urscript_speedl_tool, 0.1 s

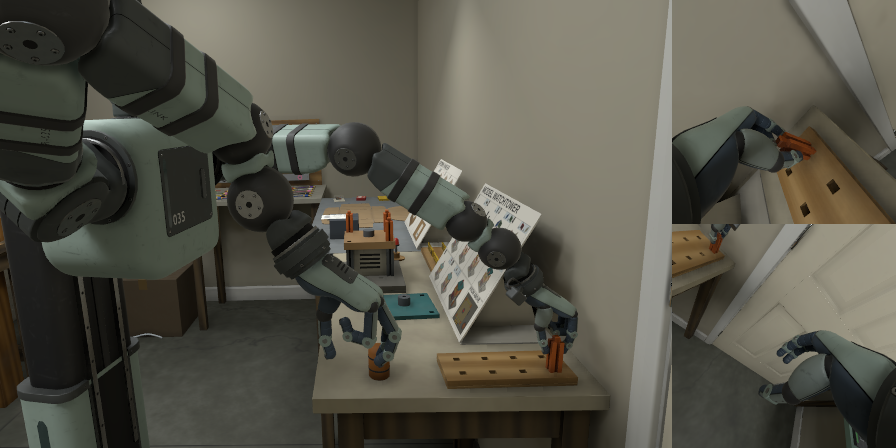R 12 264 526, -1 100 1, 98 1 -22, 44, tips 13 11 105, 20 68 106, 5 68 105, -8 34 56. L 362 409 805, 0 100 0, -100 0 1, 8, tips 13 -25 105, 13 -55 106, 5 -37 62, -8 -34 55. Base. Camera 1267, -1 22 98, 100 4 0

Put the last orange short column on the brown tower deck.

speedl(in_tool([0.000, 0.000, 0.000, 0.00, 0.00, 0.00]), a=5) # right
rq_move(113) # right
set_thumb([0.000, 0.000, 0.000]) # right
set_index([0.000, 0.000, 0.000]) # right
set_middle([0.000, 0.000, 0.000]) # right
set_ring([0.000, 0.000, 0.000]) # right
speedl(in_tool([-0.003, 0.001, -0.011, 0.00, 0.00, 0.00]), a=5) # left
rq_move(243) # left
set_thumb([0.000, 0.000, 0.000]) # left
set_index([0.000, 0.000, 0.000]) # left
set_middle([0.000, 0.000, -0.010]) # left
set_ring([0.000, 0.000, -0.017]) # left
set_base([0.000, 0.000, 0.00])
